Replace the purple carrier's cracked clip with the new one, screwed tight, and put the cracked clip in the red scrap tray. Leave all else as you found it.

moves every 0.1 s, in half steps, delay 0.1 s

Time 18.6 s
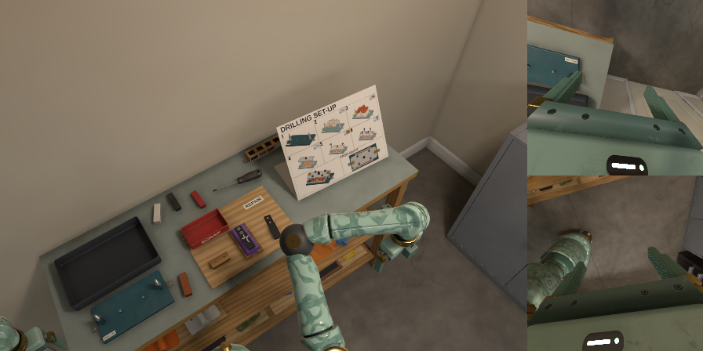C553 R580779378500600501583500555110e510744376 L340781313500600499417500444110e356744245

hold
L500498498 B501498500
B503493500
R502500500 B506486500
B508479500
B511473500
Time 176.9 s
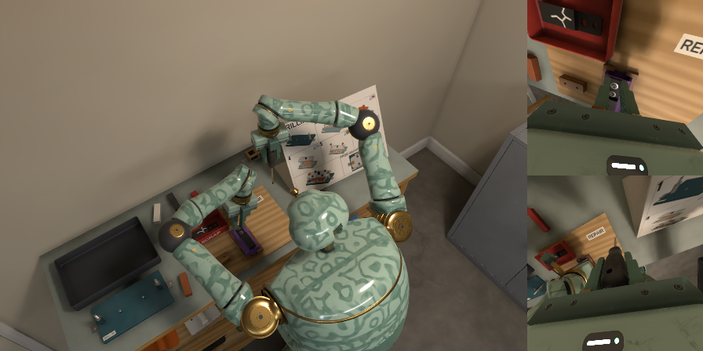C553 R494763465500600500594500534033e564725461 L461812427483595475583527548018e426748384

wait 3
L501492499
L501478499
L500466494500500497500
L496460487500498497500
R496498493500498500500 L486466466500492492500
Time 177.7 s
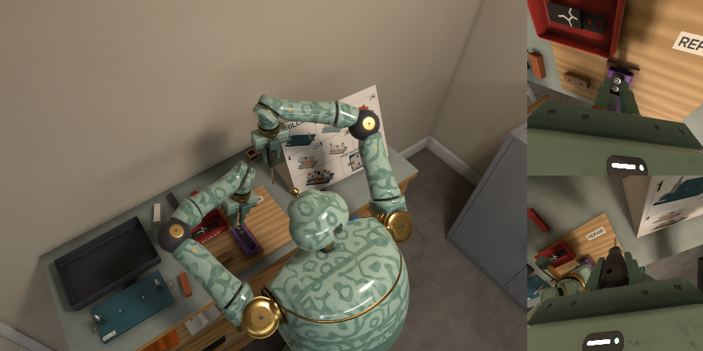C553 R494763465500600500594500534033e564725461 L461806426484596475583526548018e426745383

R490498481500496500500 L477484436500486483500
R474498461500492500500 L467496415499482479500
R457496439500486500500 L462500403498480475500
R449494424500482500500 L462500398496478473500
R443496416500480500500 L463500396493478473500
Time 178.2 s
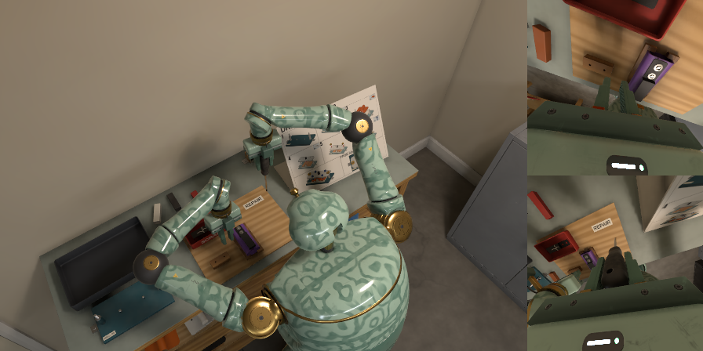C553 R487763455500600500591500542033e558724458 L453803406506596474579512561018e413749362

R442496412500480500500 L465504401492478474500
R440496410500478500500 L464512409492480477500
R443496416499480501500 L474532433493486482500
R449498424499482501500 L488556464
R460506441499486501500 L496562487
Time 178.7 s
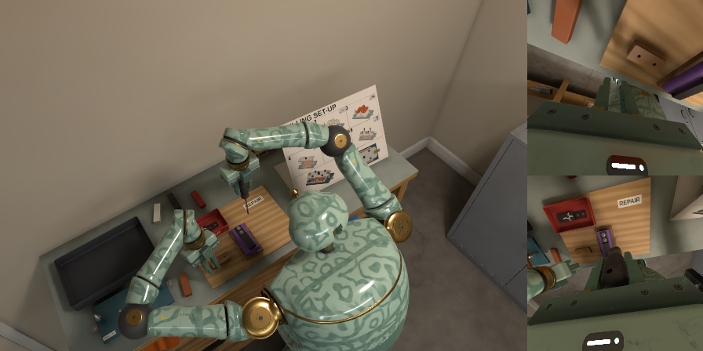C553 R470762431501600500581499558033e541724445 L445808384530591472568500573018e405760332

R472520460500490503500 L500550497
R485526476501494501500 L500534500
R496522490500498500500 L500522500500498500500
R500514497 L500514500
R501506499 L501508499
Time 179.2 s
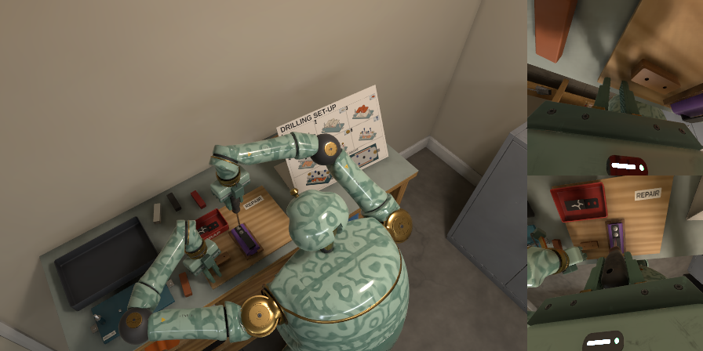C553 R464768423500600501577500564033e533726440 L444819383531591472568500573018e405766330

L501506499
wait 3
R501498501
R500498503
hold
hold
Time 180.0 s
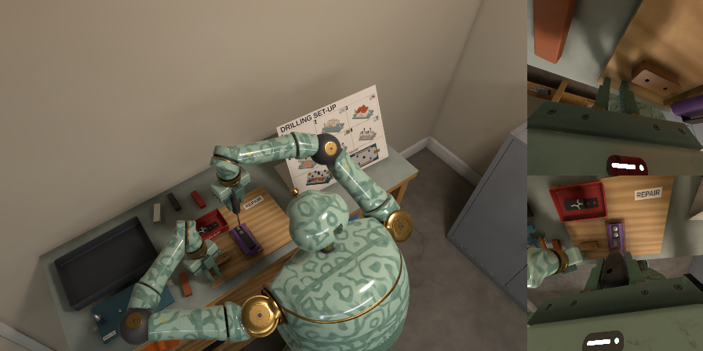C553 R464768424500600500577500564033e533727440 L444820383531591472568500573018e405766330

hold
R501510501
R501520501
R501524501
R501524499
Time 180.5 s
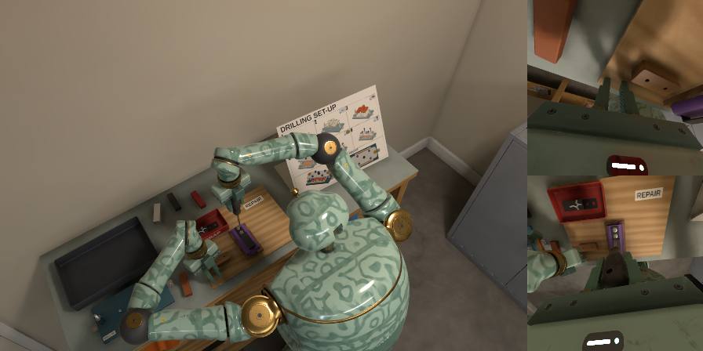C553 R465771424500600500577500564033e533728442 L444820383531591472568500573018e405766330

R501520499
R500512500
R500508500
R500508500
hold
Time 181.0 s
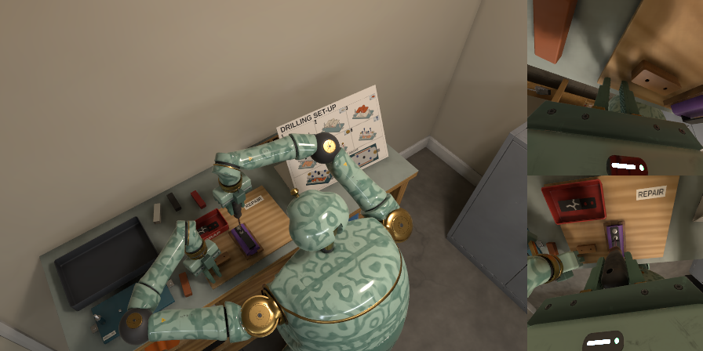C553 R465776424500600500577500564033e533730444 L444820383531591472568500573018e405766330

hold
R500504500500546500500
R501506499499594499500
R500506500500610497500
R500504500500610497500
R503504500499610499500
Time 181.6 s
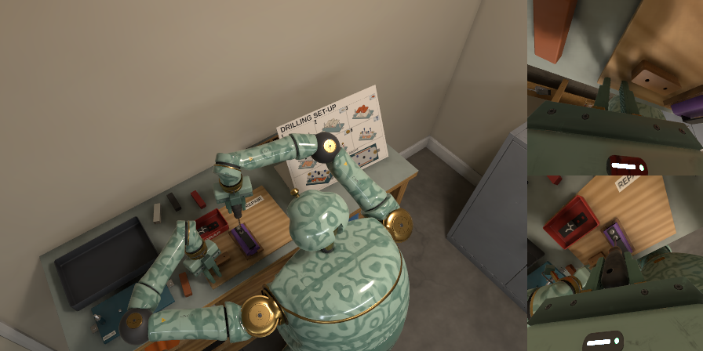C553 R465776424500600500599500513033e533730444 L444820383530591472568500573018e405766330

R503504500499612499500
R500504500500612497500
R500504497500612497500
R501504499500612497500
R501504499499610499500
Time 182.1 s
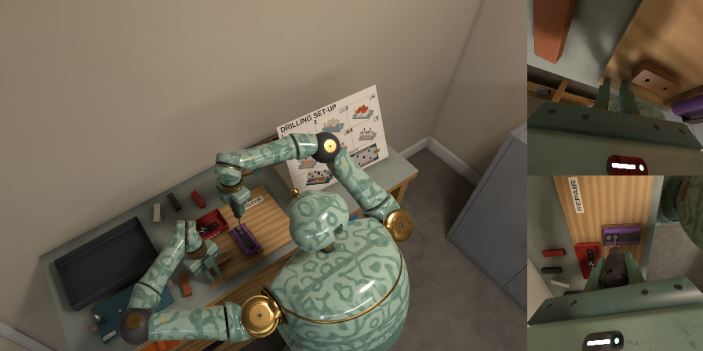C553 R465776424500600500560500420033e534730444 L444820383530591472568500574018e405766330

R500504500499610499500
R499504499500612497500
R499504499500612497500
R500504497500610497500
R500504500499612499500
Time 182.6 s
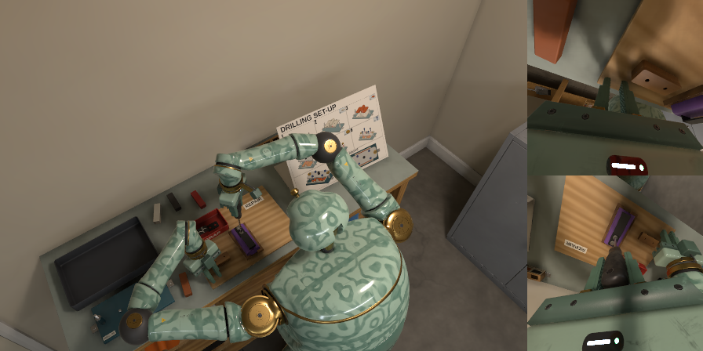C553 R465776424500600500460500408033e534729444 L444820383530591472568500574018e405766330

R499504499499612499500
R499504499500610497500
R499504499500612497500e497506503
R499504499499612499500
R499504501499612499500
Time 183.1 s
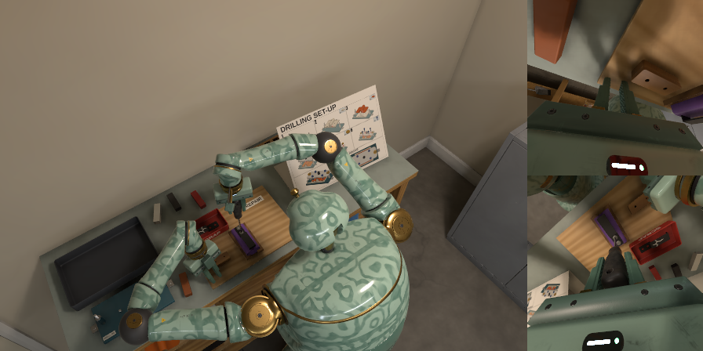C553 R465776423500600500401500490033e534729444 L444820383530591472568500574018e405766330

R499504501500610497500
R497504500500612497500
R500504500500612497500
R500504500499602499500
R500504500499564499500
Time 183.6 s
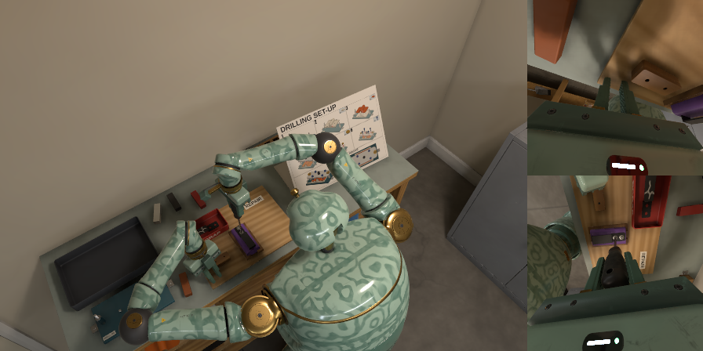C553 R465776423500600500442500582033e534729443 L444820383530591472568500574018e405766330

hold
R500504500500504500500
hold
hold
R499498499
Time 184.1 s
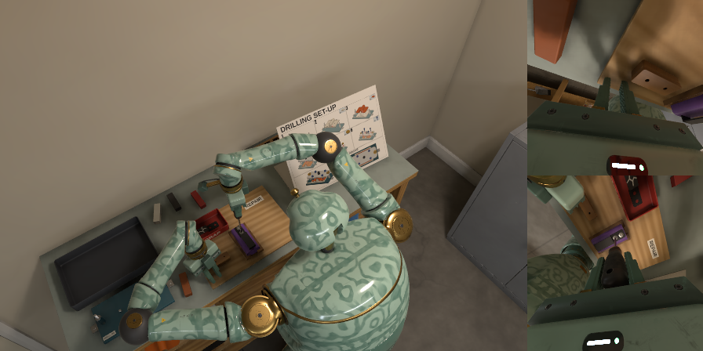C553 R465776424499600500468500595033e534729444 L444820383530591472568500574018e405766330

R499494499500496500500
R500494500500474500500
R500496500500446500500
R501498499501418501500
R501500499501396501500
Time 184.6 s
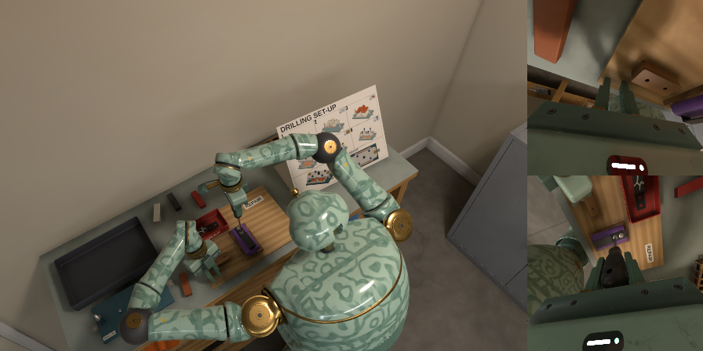C553 R465775424500600500449500586033e534729443 L444820383531591472568500574018e405766330

R501500499501384501500
R501498499500382503500
R503498500500384503500
R501500501501384501500
R501500501501384501500
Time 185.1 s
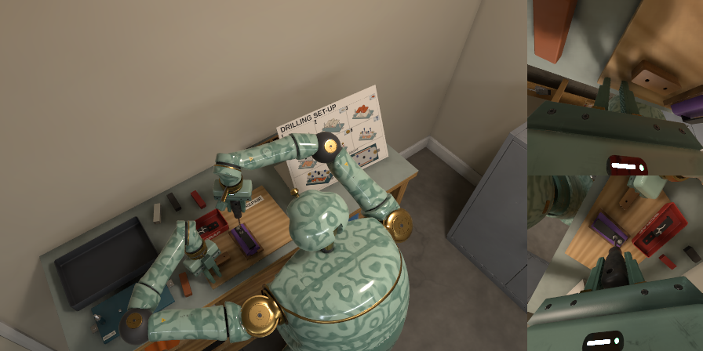C553 R465775423500600500400500496033e534729444 L444820383531591472568500574018e405766330

R501500501501382501500
R501498501500382503500
R500498500500384503500
R500500500501384501500
R500500500501384501500
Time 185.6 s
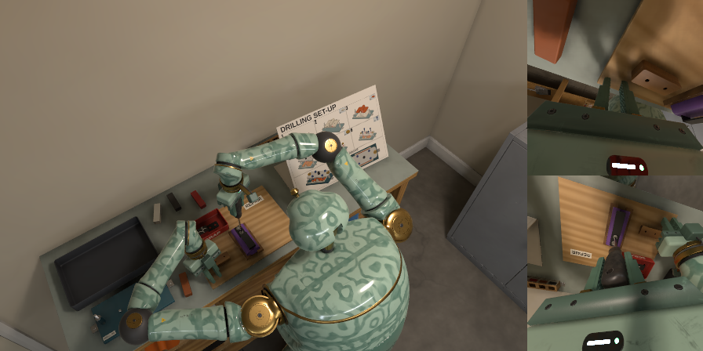C553 R465775424500600500460500408033e534729445 L444820383531591472568500574018e405766330

R501498501501382501500
R501498501499382501500
R499498501499382501500
R497500500500382503500
R499500499501384501500
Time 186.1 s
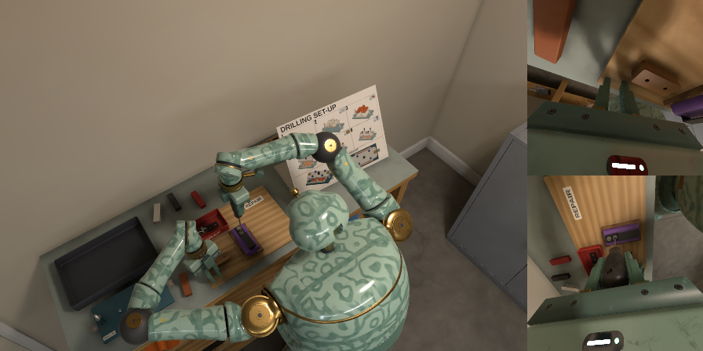C553 R465775424500600500565500424033e534730445 L444820383531591472568500574018e405766330

R500498500501382501500
R499498501500382503500
R500500500500390503500
R500504500500434500500
R500508500501486499500
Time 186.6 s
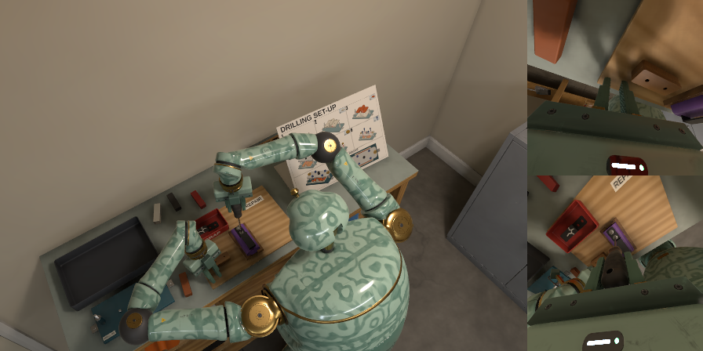C553 R465775424500600500597500524033e534730445 L444820383531591472568500574018e405766330

R500506500501544499500
R500504500500590500500
R500504500499610499500
R500504500500614497500
R501504499500614497500
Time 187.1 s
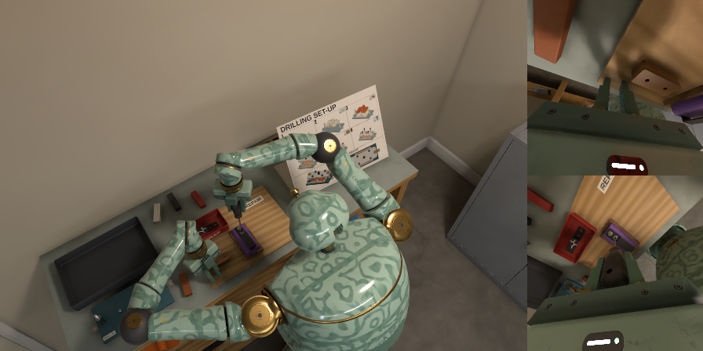C553 R465776424500600500598500478033e533730445 L444820383530591472568500574018e405766330

R501504499500614500500
R501504499500614500500
R500504497500614497500
R499504499500614497500
R500504497500614497500
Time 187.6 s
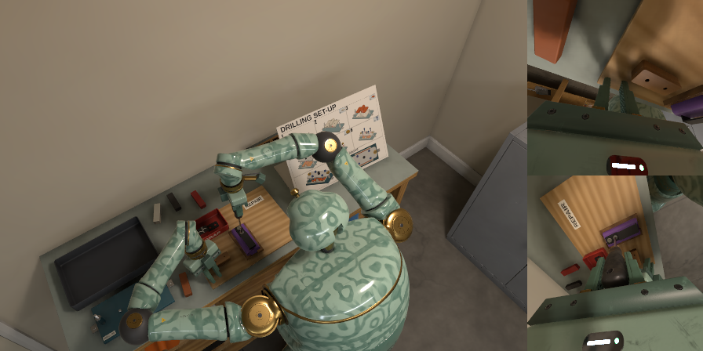C553 R465776424500600500527500404033e534730445 L444820383530591472568500574018e405766330

R500504497499614499500
R500504497499614499500
R499504499499614499500
R499504499500614497500
R499504499500614497500
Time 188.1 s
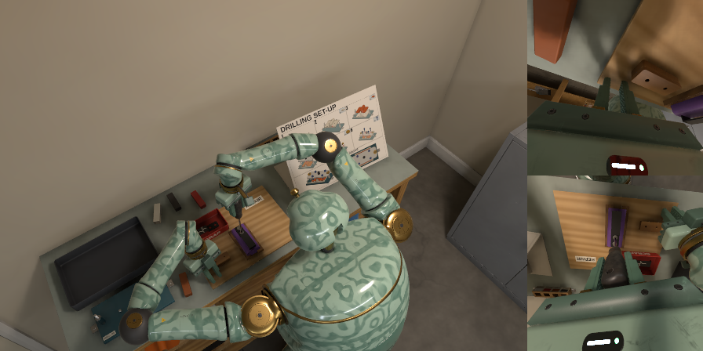C553 R465776424500600500428500430033e534729444 L444820383530591472568500574018e405766330

R499504499499614499500
R499504499499614499500
R499504499500614497500e497506503
R497504500500614497500
R499504501499614499500
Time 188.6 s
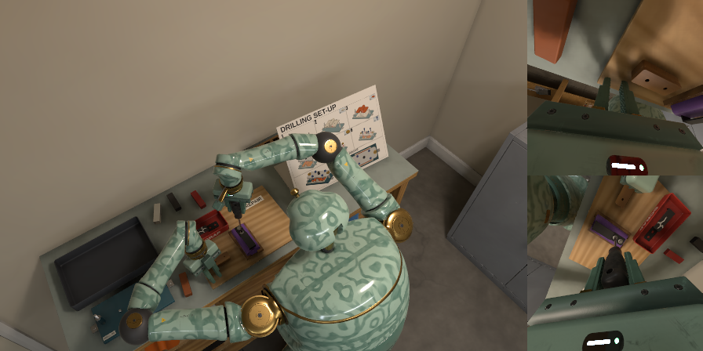C553 R465776423500600501405500530033e534729444 L444820383530591472568500574018e405766330

R499504501499616499500
R499504501500608497500
R499504499501568499500
R500504500500524500500
R500504500
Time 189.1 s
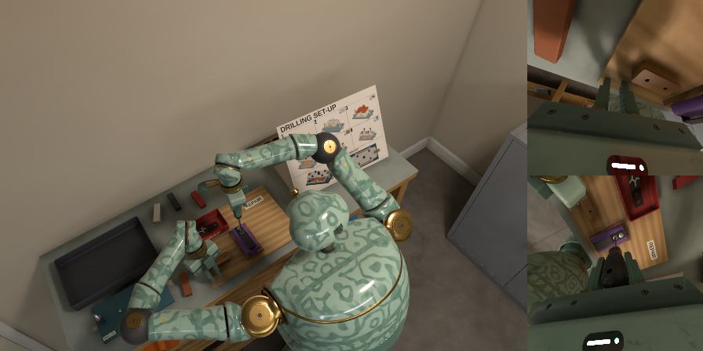C553 R465776424500600500466500594033e533729444 L444820383531591472568500574018e405766330

hold
R499502499
R499498499
R500494500500496500500
R501494499501474501500
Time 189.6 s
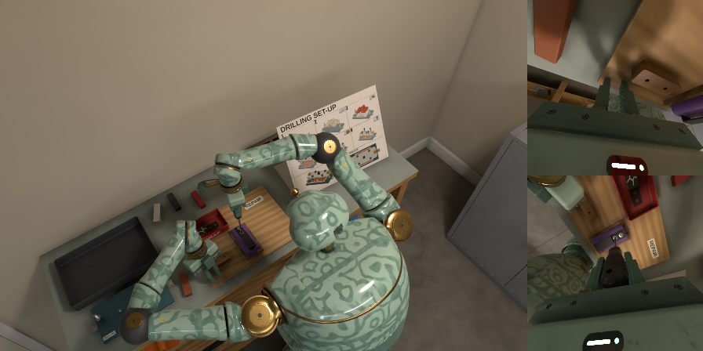C553 R465776424500600500468500595033e533729444 L444820383531591472568500574018e405766330

R501498499501448501500
R501500499500418500500
R501498499500394500500
R501498499500386503500
R501500499500384503500
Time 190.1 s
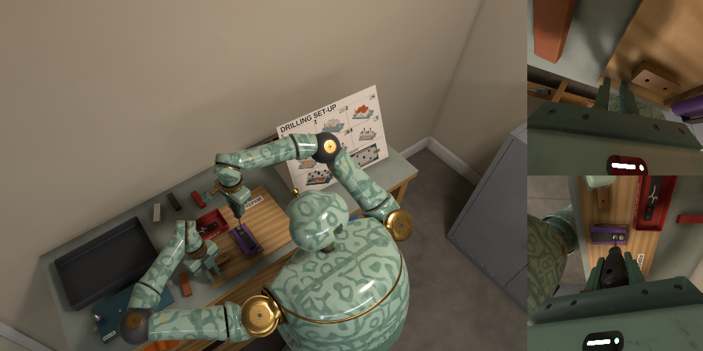C553 R465775423500600500419500559033e533729443 L444820383531591472568500574018e405766330

R503500500501382501500
R503500500501384501500
R501498501500382503500
R501498501500382503500
R501498501501384501500
